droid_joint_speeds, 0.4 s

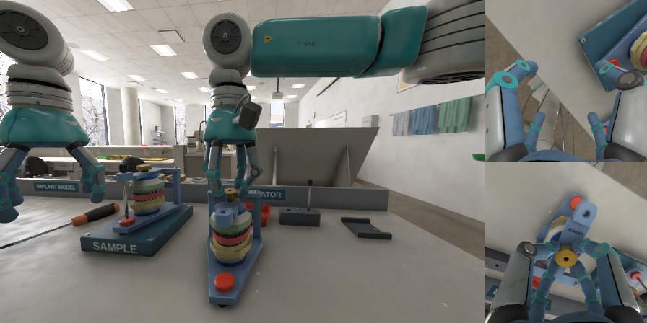R joints 98 27 -73 89 -82 91 -158, 431 -4 133, 0 1 -100, 50 86 1, 28, tips 0 -21 124, 20 0 124, 0 20 124, -20 0 125. L joints 109 71 -101 114 -71 73 60, 425 257 128, 0 -1 -100, 100 3 0, 96, tips 0 55 123, 54 0 123, 0 -54 123, -55 0 123. Torso joints 393. Base. Camera 169 -6 208, 99 -7 -11, -7 -100 0

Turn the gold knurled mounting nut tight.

[0.02, 0.01, -0.03, 0.00, 0.02, -0.03, 0.78, 0.92, 0.000, 0.013, -0.004, -0.010, 0.000, -0.008, 0.000, -0.012, -0.007, 0.015, 0.000, -0.007, 0.00, 0.00, 0.00, 0.00, 0.00, 0.00, 0.00, 0.24, 0.000, 0.000, 0.000, 0.000, 0.000, 0.000, 0.000, 0.000, 0.000, 0.000, 0.000, 0.000, 0.000, 0.000, 0.000, 0.000]
